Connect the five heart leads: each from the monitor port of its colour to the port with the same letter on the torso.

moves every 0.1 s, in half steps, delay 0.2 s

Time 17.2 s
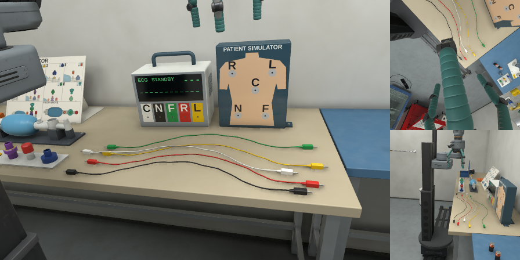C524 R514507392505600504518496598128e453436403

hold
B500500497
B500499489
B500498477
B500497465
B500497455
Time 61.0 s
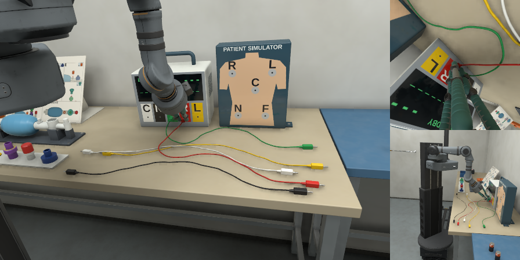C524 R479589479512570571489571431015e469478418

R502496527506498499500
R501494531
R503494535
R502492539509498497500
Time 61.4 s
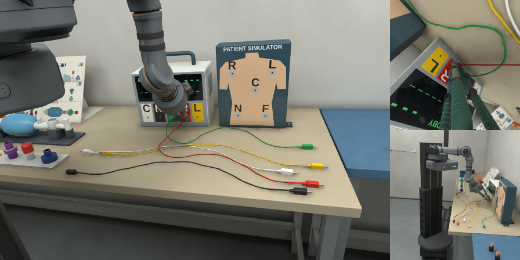C524 R479589480512570571489572431015e469479419

R500494536
R501502504500500500500
hold
hold
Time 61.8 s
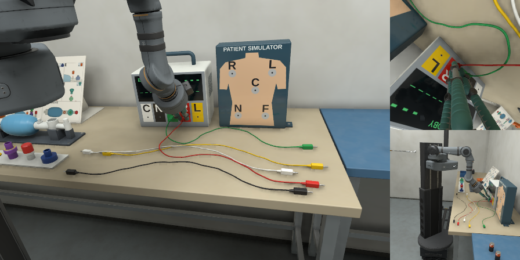C524 R479589481512569571489572432015e468479419

R499502504
hold
R499502504500500500500
hold
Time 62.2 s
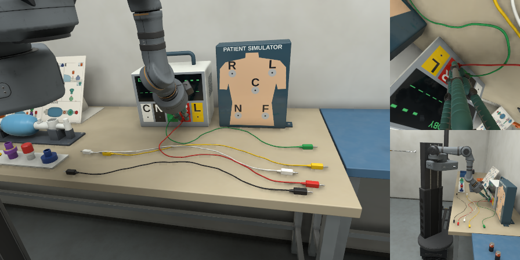C524 R480589481512570571489572431015e469479419

R500502500
R500502498
hold
hold
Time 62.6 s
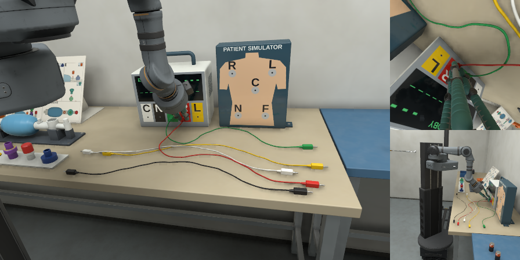C524 R480589481512570571489572431015e469479419

hold
hold
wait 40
R500502498500500500511
hold
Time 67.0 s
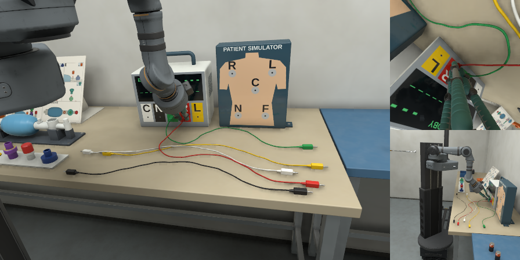C524 R480589481512569571489572431015e469479419

hold
R500498502
R496492497500498500500
R488472484498492500500
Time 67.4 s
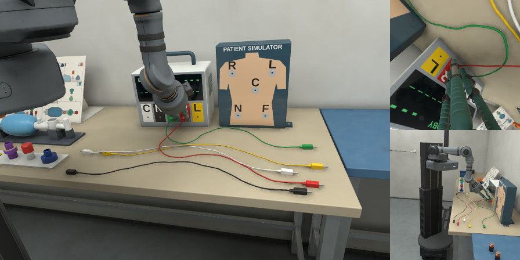C524 R480589480512570571489572431026e469479419

R479456468498484500500
R461460462498472502500
R445478461496464501500
R439494464492462501500
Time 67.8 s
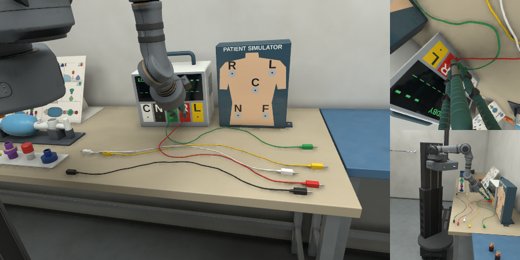C524 R476583476506570571495571430026e469473416

R436502468490460498500
R432506467490460498500
R432508467490460498500
R432508469492462499500
